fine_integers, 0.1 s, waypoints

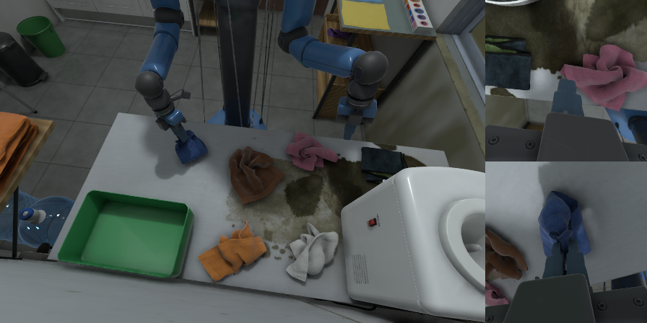R 400 -124 844, 14 27 -95, -44 -84 -31, 8. L 375 432 953, 18 17 -97, -15 -97 -20, 0. Base. Camera 823 145 1540, -45 -5 -89, -14 99 2
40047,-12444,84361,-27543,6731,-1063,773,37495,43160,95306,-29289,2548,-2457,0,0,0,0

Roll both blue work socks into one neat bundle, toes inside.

39317,-13269,83391,-27487,6704,-1062,677,37515,43144,95268,-29367,2675,-2373,2,-1,9,0
